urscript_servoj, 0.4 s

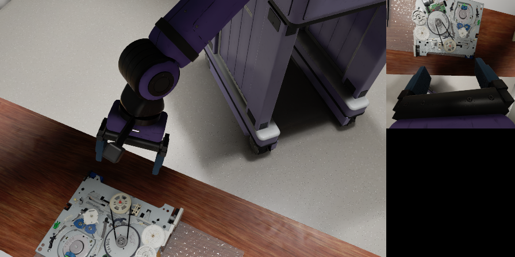R joints 48 68 -27 57 37 38 -53, 677 -843 197, 20 -36 -91, -47 -85 23, 94. Camera 1018 -842 780, -51 19 -84, 35 94 0
servoj([0.8409, 1.1872, -0.4701, 0.9902, 0.6533, 0.6573, -0.9220])
rq_move(0)

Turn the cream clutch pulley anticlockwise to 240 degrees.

halt
